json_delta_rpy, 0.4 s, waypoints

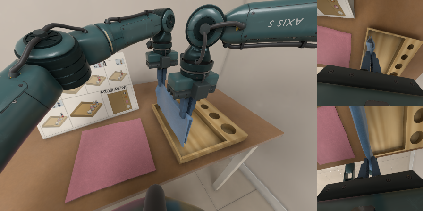R 367 -88 181, 0 1 -100, 30 -95 -1, 9. L 556 -24 186, 0 0 -100, 30 -95 0, 5. Base. Camera 116 -2 404, 79 -2 -61, -2 -100 0

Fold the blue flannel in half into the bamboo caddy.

{"right": {"position": {"x": -0.4, "y": -0.3, "z": 0.1}, "grip": 0.04}, "left": {"position": {"x": 0.0, "y": -0.1, "z": 0.1}, "rotation": {"roll": 0.1, "pitch": 0.0, "yaw": 0.0}, "grip": 0.00}, "base": {"forward": 22.1, "left": -57.2, "turn_left": 0.0}}
